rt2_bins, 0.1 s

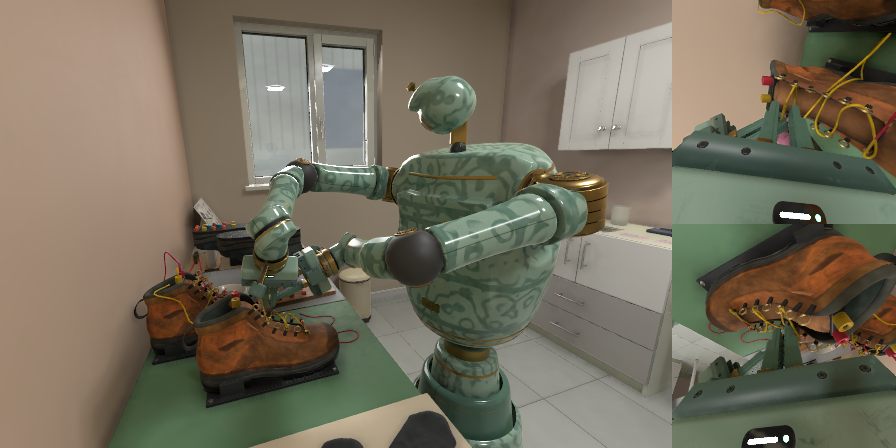R 536 -122 961, -4 -44 -90, 93 -34 12, 4. L 509 -149 965, 92 -17 -36, -34 14 -93, 15. Base. Camera 710 511 1280, -47 -85 -22, -87 49 -3

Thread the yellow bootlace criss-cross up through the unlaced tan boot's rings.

0 128 128 128 128 128 128 255 131 127 127 128 127 129 221 128 128 128
